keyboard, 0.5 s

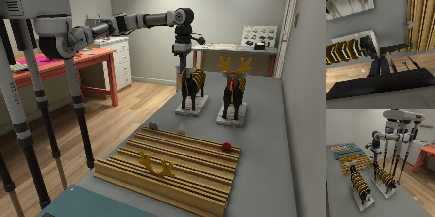R 83 252 969, 0 100 -1, -36 -1 -93, 5. Base. Camera 493, -1 41 91, 100 2 0

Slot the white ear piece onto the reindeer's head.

> z10
